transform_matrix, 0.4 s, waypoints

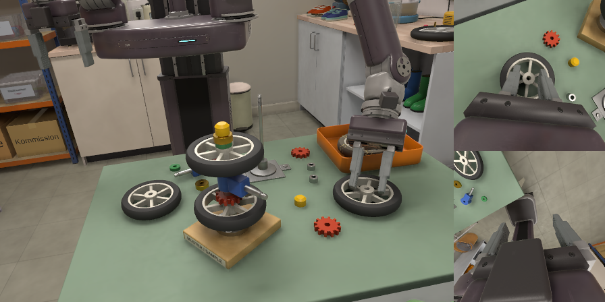R 349 -155 261, 0 0 -100, 0 -100 0, 94. L 498 463 36, 60 -23 -76, -36 -93 0, 38. Camera 1057 308 394, -88 -16 -45, -13 99 -9
right matrix: 1.000 0.000 -0.002 0.349 0.000 -1.000 -0.002 -0.155 -0.002 0.002 -1.000 0.261; gripper: 0.094
left matrix: 0.713 -0.356 0.604 0.498 -0.273 -0.935 -0.228 0.463 0.646 -0.003 -0.764 0.036; gripper: 0.038

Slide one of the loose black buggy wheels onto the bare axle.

right matrix: 1.000 0.000 -0.001 0.349 0.000 -1.000 -0.001 -0.155 -0.001 0.001 -1.000 0.261
left matrix: 0.712 -0.356 0.605 0.499 -0.274 -0.934 -0.227 0.463 0.646 -0.004 -0.763 0.039; gripper: 0.010
